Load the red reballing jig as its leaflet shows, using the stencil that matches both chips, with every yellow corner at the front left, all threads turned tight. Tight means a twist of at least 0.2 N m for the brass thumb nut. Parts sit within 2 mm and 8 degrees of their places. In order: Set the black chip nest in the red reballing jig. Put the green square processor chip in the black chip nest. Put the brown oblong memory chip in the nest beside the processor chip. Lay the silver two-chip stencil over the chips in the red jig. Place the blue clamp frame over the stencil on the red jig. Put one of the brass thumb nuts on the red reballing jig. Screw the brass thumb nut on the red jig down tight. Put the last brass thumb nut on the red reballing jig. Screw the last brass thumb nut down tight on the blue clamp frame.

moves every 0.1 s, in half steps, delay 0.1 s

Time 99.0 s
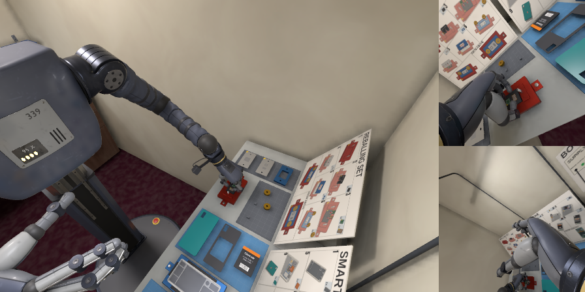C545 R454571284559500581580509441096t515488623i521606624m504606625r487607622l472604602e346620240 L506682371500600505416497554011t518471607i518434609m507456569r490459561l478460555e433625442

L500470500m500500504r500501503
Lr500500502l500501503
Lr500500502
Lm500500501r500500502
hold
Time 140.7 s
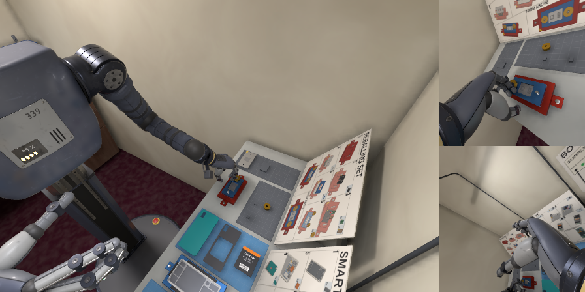C545 R454571284559500581580509441096t515488623i521606624m504606625r487607622l472604602e346620240 L502678381501600500405501469027t515477624i524433625m506436623r490460566l479461560e419635429

L537500514i501495501m500496501
L539500493i501493501m500498501
L528500474i501492501
L514500463i501494501
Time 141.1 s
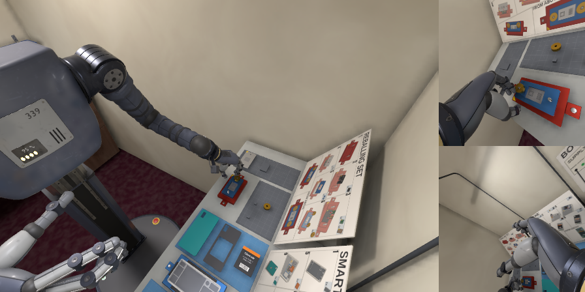C545 R453570284559500581580509441096t515488623i521606624m504606625r487607622l472604602e346620240 L508678385501600500405501468030t515477624i523432625m506430625r490460566l479461560e423635430

L504500471i501499500
L498500489i501503500
Li500504499
Li500505499m501502499
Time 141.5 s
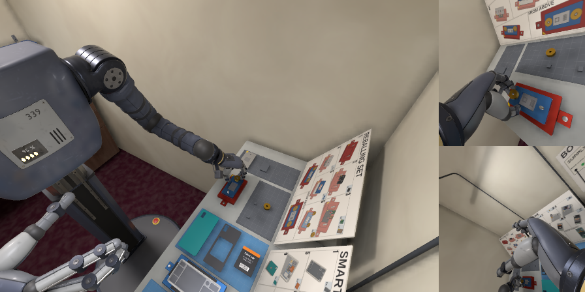C545 R454571284559500581580509441096t515488623i521606624m504606625r487607622l472604602e346620240 L510678380501600501405501468036t515477624i524424626m506428626r490460566l479461560e425636426

L499500492i500506499
L502498477i499507499m501503499
L504498463
L495500462i499506500m501506499e510506483
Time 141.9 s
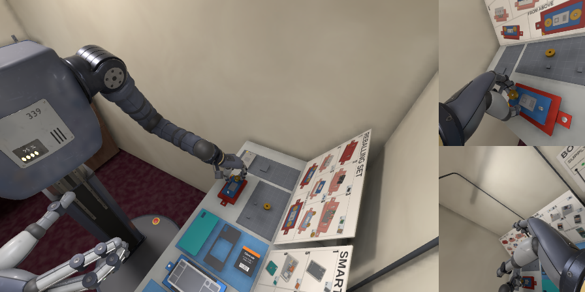C545 R454571284559500581580509441096t515488623i521606624m504606625r487607622l472604602e346620240 L510678379501600501405501468035t515477624i525427625m506425626r490460566l479461560e426637425

L484500467i500500501m501509498
L475500473m500511497
L478500479i500498500m499511497
L511498495m499504499
